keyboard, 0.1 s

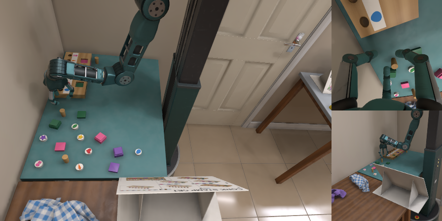R -376 842 707, -1 100 1, 74 1 -67, 48, tips 0 -33 152, 28 16 153, -28 16 152. Base. Camera 919, 13 77 63, 99 -16 0

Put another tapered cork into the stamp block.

> d5 f3 s16 q1
